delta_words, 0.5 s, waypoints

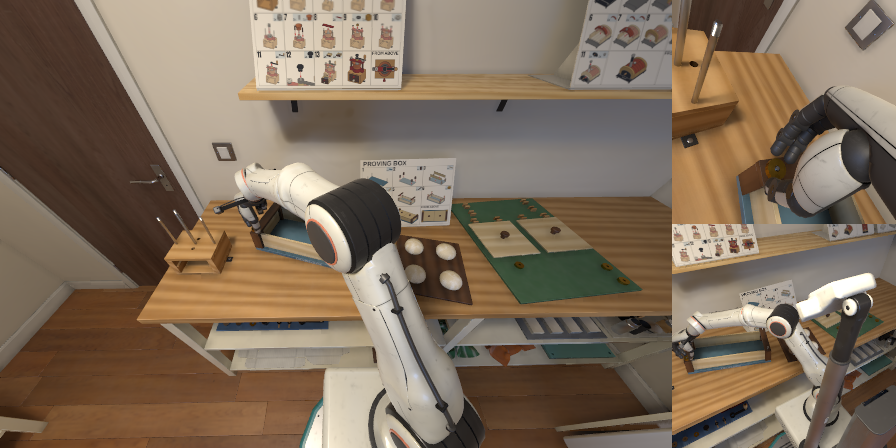R -311 599 612, 1 100 0, -58 1 81, 30, tips 21 41 177, 34 92 178, 9 92 178, -14 57 94, -31 55 85. Base. Head 0 44. Camera 1615, 0 70 72, 100 0 0

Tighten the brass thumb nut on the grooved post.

R right 1 down 1 away 1 tipnear 1 ccw 26 tipleft 1 close 1t500500500i500500500m500499501r500500500l501500499 B500500500
